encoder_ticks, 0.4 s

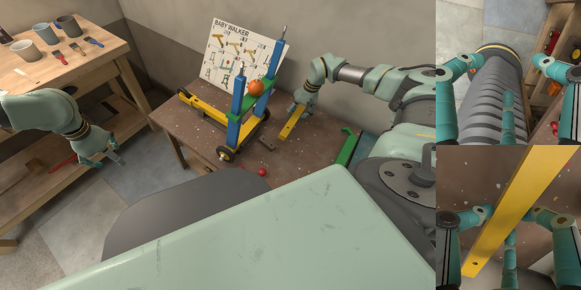R joints 67 71 -87 76 -116 82 130, 443 -560 59, 0 0 -100, 85 52 0, 35, tips 0 -30 146, 18 14 145, -19 14 145. L joints 105 41 -125 113 112 -73 -111, 452 217 148, 0 0 -100, 94 -33 0, 70, tips 0 43 147, 37 -21 146, -36 -21 147. Torso joints 389. Base. Camera 89 -27 648, 48 -19 -86, -37 -93 0
2808,2855,1057,2909,724,2984,3527,35,0,-30,146,18,14,145,-19,14,145,3245,2514,624,3332,3318,1214,785,70,0,43,147,37,-21,146,-36,-21,147,389,0,0,2048

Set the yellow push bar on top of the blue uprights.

2935,2892,1067,3038,648,3165,3543,20,0,-20,143,14,9,143,-15,9,143,3245,2514,624,3332,3318,1214,784,70,0,44,147,37,-21,146,-37,-21,147,389,0,0,2048
